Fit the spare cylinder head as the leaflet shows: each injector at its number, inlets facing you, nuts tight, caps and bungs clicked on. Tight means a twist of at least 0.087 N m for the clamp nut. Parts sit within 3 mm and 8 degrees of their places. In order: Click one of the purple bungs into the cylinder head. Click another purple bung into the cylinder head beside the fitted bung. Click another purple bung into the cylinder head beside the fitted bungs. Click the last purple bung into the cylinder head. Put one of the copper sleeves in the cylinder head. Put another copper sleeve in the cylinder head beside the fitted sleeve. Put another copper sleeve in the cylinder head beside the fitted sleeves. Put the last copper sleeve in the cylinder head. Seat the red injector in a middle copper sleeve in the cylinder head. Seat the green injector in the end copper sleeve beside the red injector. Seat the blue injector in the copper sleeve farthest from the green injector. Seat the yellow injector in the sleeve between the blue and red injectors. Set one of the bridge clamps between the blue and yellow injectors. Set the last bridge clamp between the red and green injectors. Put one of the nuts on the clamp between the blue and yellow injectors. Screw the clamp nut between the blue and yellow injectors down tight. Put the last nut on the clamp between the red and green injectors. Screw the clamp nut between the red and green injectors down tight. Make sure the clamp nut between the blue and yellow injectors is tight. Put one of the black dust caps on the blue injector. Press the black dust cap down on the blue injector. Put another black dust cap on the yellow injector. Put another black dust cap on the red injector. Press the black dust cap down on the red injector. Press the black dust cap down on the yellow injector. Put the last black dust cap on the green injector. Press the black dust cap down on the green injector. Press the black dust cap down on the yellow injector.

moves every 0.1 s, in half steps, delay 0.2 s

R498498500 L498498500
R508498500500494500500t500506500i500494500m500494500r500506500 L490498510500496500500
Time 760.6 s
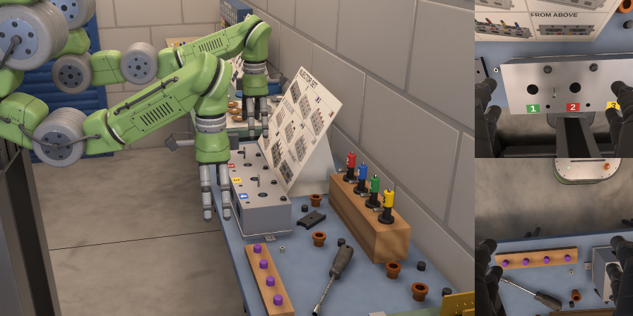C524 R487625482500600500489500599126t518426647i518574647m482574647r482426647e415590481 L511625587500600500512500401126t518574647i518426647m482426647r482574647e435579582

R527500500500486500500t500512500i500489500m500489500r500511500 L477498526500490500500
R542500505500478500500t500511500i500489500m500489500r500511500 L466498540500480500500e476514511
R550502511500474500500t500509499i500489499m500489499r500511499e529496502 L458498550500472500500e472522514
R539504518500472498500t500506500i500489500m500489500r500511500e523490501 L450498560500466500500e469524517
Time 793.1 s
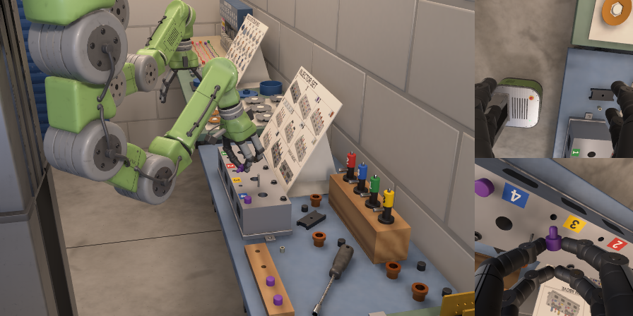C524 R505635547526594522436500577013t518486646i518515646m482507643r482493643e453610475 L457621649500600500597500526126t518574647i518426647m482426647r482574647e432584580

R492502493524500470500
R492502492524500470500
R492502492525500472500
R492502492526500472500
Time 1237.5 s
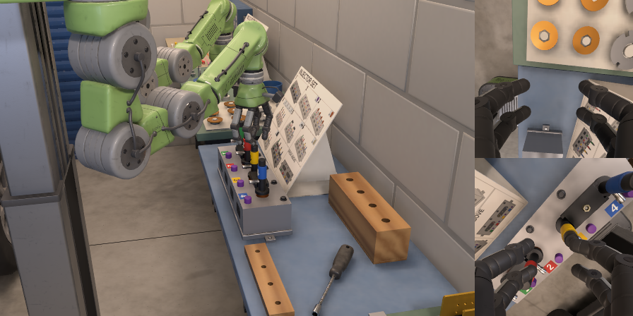C524 R509624559501600499443500418038t518470646i518524642m482529646r482471647e468585499 L488621671501600500596499527056t518536647i518464646m482464647r482537646e453586609

R502532498i500512508
R502530498t500497500i500517508m500503500r500497500
R502520500t500491500i500525507m500509500r500491500
R504508501t500486500i500534505m500514500r500486500
R504496501t500483500i500542502m500518500r500482500
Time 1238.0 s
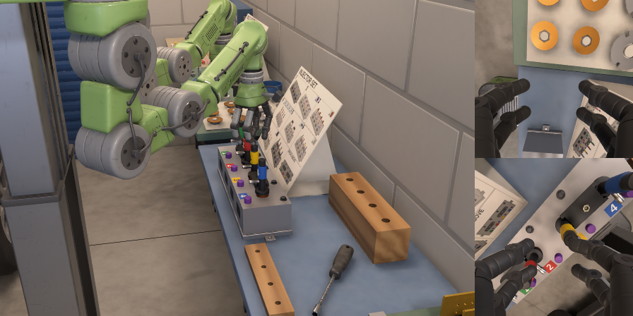C524 R509623559501600499443500418038t518470646i518524643m482529646r482471647e468585499 L488622671501600500596499527056t518536647i518464646m482464647r482537646e453587609

R503486497t500484500i500547498m500517500r500483500
R514484489i500527496
R533484480i500497498
R555490469i500485501
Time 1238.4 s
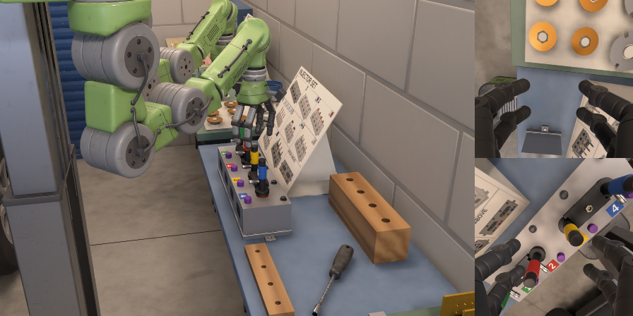C524 R510622561500600499443499418093t518452646i518561648m482547647r482453647e468583500 L489622672500600500596500527056t518536647i518464646m482464647r482537646e453587609

R573490459i500486501
R578490444
R575488430
R568488417
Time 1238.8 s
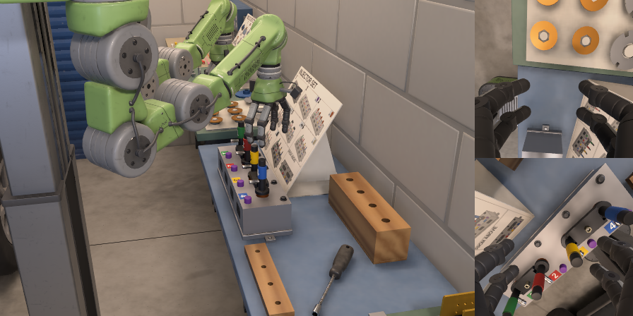C524 R521619555500600500443500418093t518447646i518556647m482553647r482447647e473581499 L488622671501600500596500527056t518536647i518464646m482464647r482537646e453586608

R561490413
R556492412
R556494412
R554496410
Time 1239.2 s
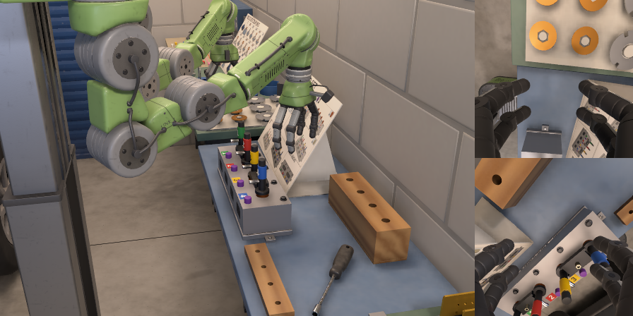C524 R536617539499600501443500418091t518447646i518554647m482553647r482447647e478578493 L489622671500600500596500527056t518536647i518464646m482464647r482537646e453586608

R551498407
R546498404
R539498401
R535498398
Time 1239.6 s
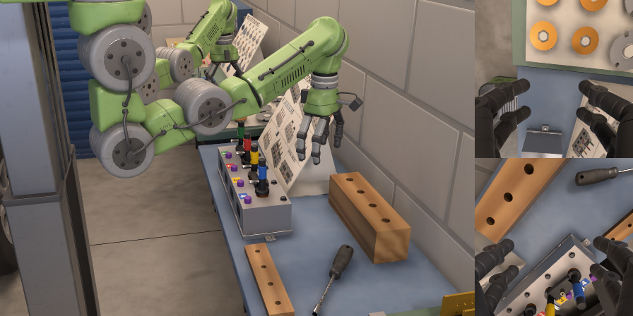C524 R548616520499600501443500418091t518447646i518553647m482553647r482447647e483578487 L489622671500600500596500527056t518536647i518464646m482464647r482537646e453586609

R530500397
R530502397
R528506397
R522508397
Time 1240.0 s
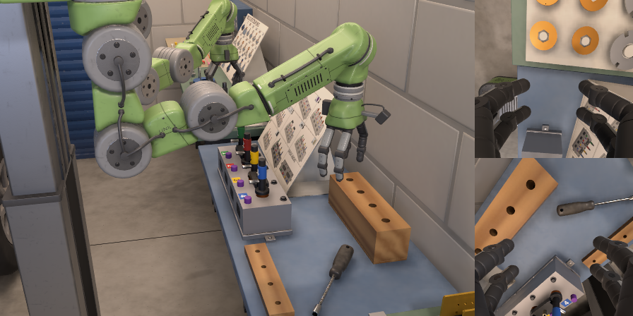C524 R556616498499600501443500418091t518447646i518553647m482553647r482447647e485578479 L488622671500600500596500527056t518536647i518464646m482464647r482537646e453586608

R516508396
R511510395
R509512393
R508514400
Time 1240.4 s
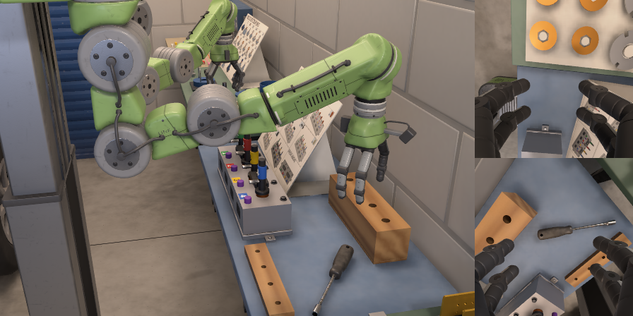C524 R562618477499600501443500418091t518447646i518553647m482553647r482447647e488577472 L489622671500600500596500527056t518536647i518464646m482464647r482537646e453586609

R509512410
R505508429
R503506450498500498500
R500502473
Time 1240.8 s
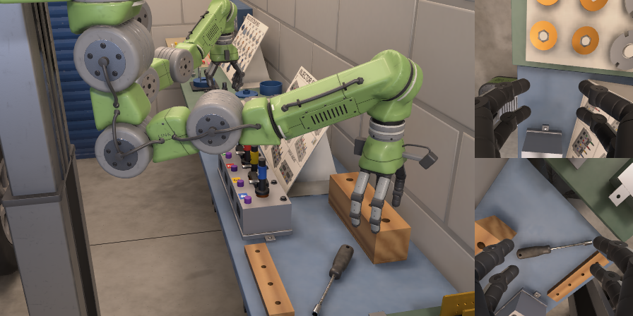C524 R564621456499600501443500418091t518447646i518553647m482553647r482447647e490578464 L488622671500600500596500527056t518536647i518464646m482464647r482537646e453586609

hold
hold
hold
hold
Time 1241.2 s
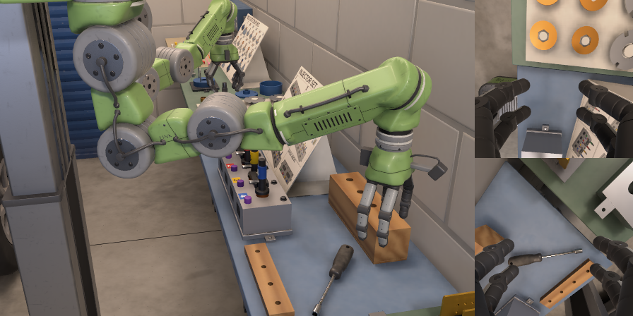C524 R564622449500600500443500418091t518447646i518553647m482553647r482447647e491578462 L489622671500600500596500527056t518536647i518464646m482464647r482537646e453586609

hold
R498500500
hold
hold
R498500498
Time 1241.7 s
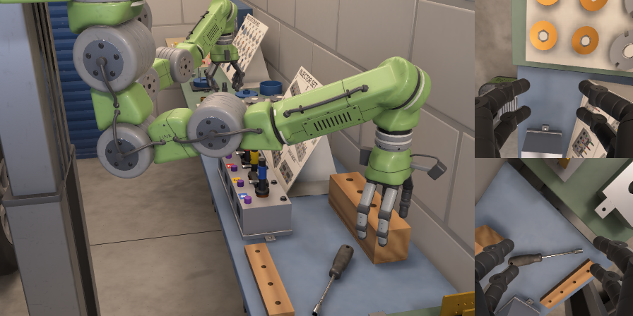C524 R564622449500600500443500418091t518447646i518553647m482553647r482447647e491578462 L489622671500600500596500527056t518536647i518464646m482464647r482537646e453586609

hold
hold
hold
hold
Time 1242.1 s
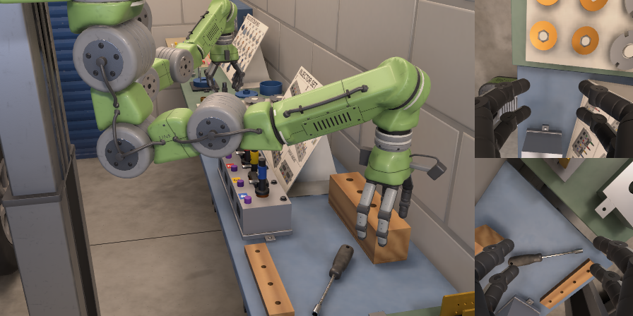C524 R564622449500600500443500418091t518447646i518553647m482553647r482447647e491578462 L489622671500600500596500527056t518536647i518464646m482464647r482537646e453586609

hold
hold
hold
hold
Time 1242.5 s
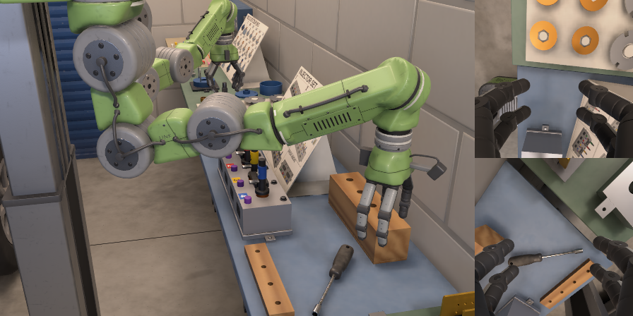C524 R564622449500600500443500418091t518447646i518553647m482553647r482447647e491578462 L489622671500600500596500527056t518536647i518464646m482464647r482537646e453586609

done
